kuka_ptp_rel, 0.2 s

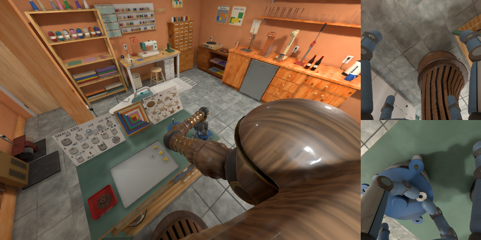R joints -7 51 92 78 -52 -81 -87, 567 -620 865, 0 0 -100, 98 22 0, 16, tips 0 -17 163, 130 0 170, 0 18 162, -132 0 169. L joints 2 -48 51 121 35 -86 150, 50 563 867, 0 0 -100, 97 23 0, 195, tips 0 110 179, 110 0 179, 0 -110 179, -110 0 179. Torso joints 546. Base. Head -36 46. Camera 98 -48 1792, 56 -41 -72, -59 -81 0

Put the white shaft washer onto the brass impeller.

R: GRIP(0.7)
R: SET_index({index_x -5.0, index_y 0.0, index_z 3.4})
R: SET_ring({ring_x 1.3, ring_y 0.0, ring_z 0.7})
